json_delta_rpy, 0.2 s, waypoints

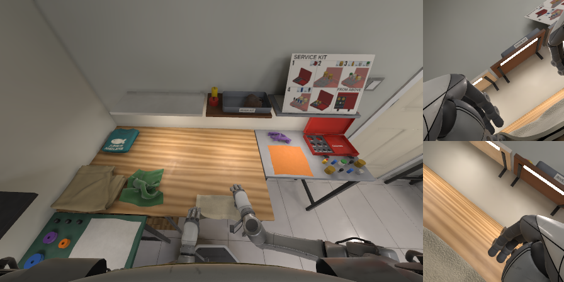R 429 -128 36, 46 8 -89, 87 15 46, 56, tips 13 15 134, 25 87 135, 7 87 135, -11 87 131. L 343 72 43, 82 -7 -56, -56 4 -83, 9, tips 17 -39 134, 25 -65 135, 6 -63 136, -11 -61 132. Base. Head 0 48. Camera 130 0 837, 67 0 -74, 0 -100 0

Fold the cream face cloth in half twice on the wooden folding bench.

{"right": {"position": {"x": 0.7, "y": -0.9, "z": -1.7}, "rotation": {"roll": -0.1, "pitch": -0.3, "yaw": 0.0}, "grip": 0.56, "thumb": {"thumb_x": -0.1, "thumb_y": -3.1, "thumb_z": 0.1}, "index": {"index_x": 0.0, "index_y": 0.2, "index_z": 0.0}, "ring": {"ring_x": 0.0, "ring_y": 0.1, "ring_z": 0.0}}, "left": {"position": {"x": -2.0, "y": 0.8, "z": -2.7}, "rotation": {"roll": 0.0, "pitch": 0.1, "yaw": 0.0}, "grip": 0.01, "thumb": {"thumb_x": 0.8, "thumb_y": -3.5, "thumb_z": 0.0}, "index": {"index_x": 0.0, "index_y": 4.0, "index_z": 0.0}, "middle": {"middle_x": 0.0, "middle_y": 5.0, "middle_z": 0.0}, "ring": {"ring_x": 0.0, "ring_y": 6.0, "ring_z": 0.0}}}
